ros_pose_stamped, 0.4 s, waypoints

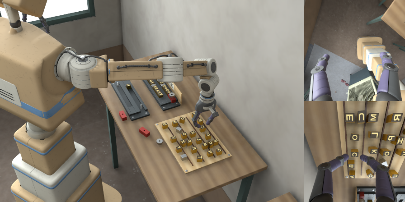R 384 -592 45, 0 0 -100, -80 60 0, 28, tips 0 -23 146, 0 22 146. L 346 298 276, 0 0 -100, 0 -100 0, 126, tips 0 75 146, 0 -74 147. Base. Camera -711 -996 1239, 63 38 -68, 52 -85 0
right_pose: {position: {x: 0.3843, y: -0.5921, z: 0.0445}, orientation: {x: -0.446, y: 0.895, z: 0.001, w: 0.000}}
right_gripper: {position: 0.0282}
right_thumb: {thumb_x: 0.0000, thumb_y: -0.0227, thumb_z: 0.1459}
right_index: {index_x: 0.0000, index_y: 0.0221, index_z: 0.1463}
left_pose: {position: {x: 0.3462, y: 0.2975, z: 0.2760}, orientation: {x: -1.000, y: 0.000, z: 0.001, w: 0.000}}
left_gripper: {position: 0.1261}
left_thumb: {thumb_x: 0.0000, thumb_y: 0.0746, thumb_z: 0.1460}
left_index: {index_x: 0.0000, index_y: -0.0740, index_z: 0.1466}
base: {forward: 0.0000, left: 0.0000, turn_left: 0.000}

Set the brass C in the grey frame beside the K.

right_pose: {position: {x: 0.3849, y: -0.5912, z: 0.0266}, orientation: {x: -0.446, y: 0.895, z: 0.001, w: 0.000}}
right_gripper: {position: 0.0284}
right_thumb: {thumb_x: 0.0000, thumb_y: -0.0219, thumb_z: 0.1459}
right_index: {index_x: 0.0000, index_y: 0.0218, index_z: 0.1462}
left_pose: {position: {x: 0.3461, y: 0.2976, z: 0.2760}, orientation: {x: -1.000, y: 0.000, z: 0.001, w: 0.000}}
